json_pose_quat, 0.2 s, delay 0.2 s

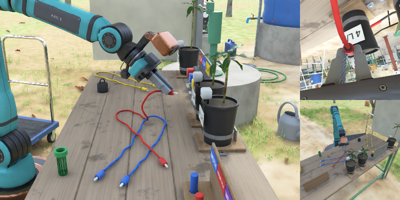R 688 -264 167, 70 -29 -65, 42 91 4, 14. Camera 613 -1231 495, 2 94 -35, 100 -2 -1
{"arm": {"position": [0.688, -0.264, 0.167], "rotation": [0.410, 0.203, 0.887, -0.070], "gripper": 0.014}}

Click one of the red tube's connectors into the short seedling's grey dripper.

{"arm": {"position": [0.697, -0.174, 0.186], "rotation": [0.417, 0.028, 0.908, -0.009], "gripper": 0.000}}
